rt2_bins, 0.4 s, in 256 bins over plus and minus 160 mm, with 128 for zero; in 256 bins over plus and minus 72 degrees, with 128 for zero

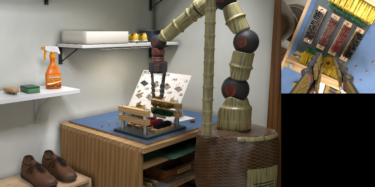R 398 228 198, 1 0 -100, 61 79 1, 28. Base. Camera -1406 1107 541, 91 -39 -17, -40 -92 1

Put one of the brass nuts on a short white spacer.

0 93 84 131 128 128 147 217 128 128 128
